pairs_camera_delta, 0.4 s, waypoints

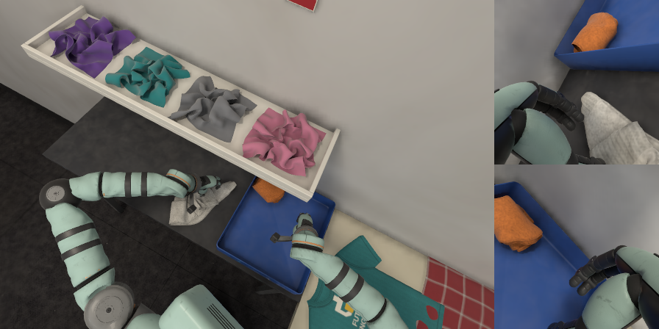R 159 205 847, -12 45 89, 46 -77 45, 43, tips 12 11 105, 17 67 105, 3 67 105. L -136 94 960, -9 43 90, -82 48 -31, 43, tips 13 -11 105, 18 -67 105, 3 -67 105. Base. Camera 1776, 12 -45 -89

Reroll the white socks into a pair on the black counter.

R: position x=+0 y=+0 z=+0 grip=+1 thumb thumb_x=+0 thumb_y=+0 thumb_z=+0 index index_x=+0 index_y=+0 index_z=+0 middle middle_x=+0 middle_y=-1 middle_z=+0 | L: position x=-1 y=+21 z=+44 rotation rx=-1.1 ry=-1.3 rz=+0.5 grip=+1 thumb thumb_x=+0 thumb_y=+0 thumb_z=+0 index index_x=+0 index_y=+0 index_z=+0 middle middle_x=+0 middle_y=+0 middle_z=+0 | base forward=+0 left=+0 turn_left=+0.0
